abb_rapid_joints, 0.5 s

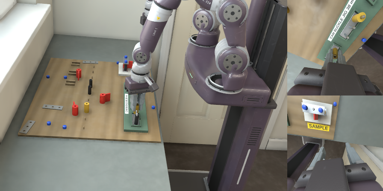R joints 38 16 13 128 1 23 -59, 288 -367 145, 0 1 -100, 34 -94 -1, 68. L joints -11 14 43 107 2 16 -60, 352 130 68, 0 -1 -100, -93 -36 0, 17. Torso joints 707. Base. Camera 448 1184 759, -9 -85 -52, -99 5 11
T_ROB_R: MoveAbsJ [38.4,16.0,13.3,127.7,1.2,23.2,-59.2], vmax, fine, tool0;
T_ROB_R: g_MoveTo 67.8;
T_ROB_L: MoveAbsJ [-10.9,13.7,43.1,107.4,1.8,15.8,-59.9], vmax, fine, tool0;
T_ROB_L: g_MoveTo 17.4;
Set_torso [707.4];
Set_base [0.0,0.0,0.0];

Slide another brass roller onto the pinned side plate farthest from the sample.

T_ROB_R: MoveAbsJ [38.4,16.0,13.3,127.7,1.2,23.3,-59.1], vmax, fine, tool0;
T_ROB_L: MoveAbsJ [-11.0,15.9,44.4,106.2,2.0,13.3,-60.0], vmax, fine, tool0;
T_ROB_L: g_MoveTo 0.4;
Set_base [0.0,-0.1,0.0];
